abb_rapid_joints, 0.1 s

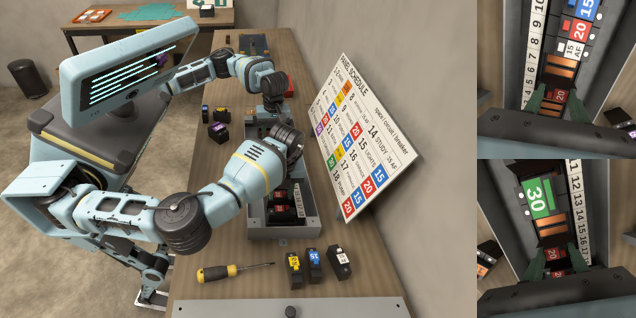R joints 133 16 -89 71 97 -96 -42, 600 -75 933, 1 1 -100, 99 14 2, 43. L joints 136 37 -91 91 99 -96 -28, 561 202 933, 1 0 -100, -99 -15 -1, 43. Torso joints 310. Base. Camera 564 -608 1565, -11 72 -68, 99 13 -2
T_ROB_R: MoveAbsJ [133.2,15.6,-88.7,71.0,97.5,-95.9,-41.9], vmax, fine, tool0;
T_ROB_R: g_MoveTo 43.1;
T_ROB_L: MoveAbsJ [135.7,37.3,-91.3,90.7,99.4,-95.7,-27.8], vmax, fine, tool0;
T_ROB_L: g_MoveTo 43.1;
Set_torso [309.6];
Set_base [0.0,0.0,0.0];

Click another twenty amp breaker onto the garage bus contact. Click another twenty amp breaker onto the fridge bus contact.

T_ROB_R: MoveAbsJ [134.6,15.7,-90.0,71.1,99.6,-95.8,-42.0], vmax, fine, tool0;
T_ROB_R: g_MoveTo 32.0;
T_ROB_L: MoveAbsJ [136.2,37.1,-91.1,90.5,100.1,-96.6,-27.7], vmax, fine, tool0;
T_ROB_L: g_MoveTo 32.1;
Set_torso [308.6];
Set_base [0.1,0.0,0.0];
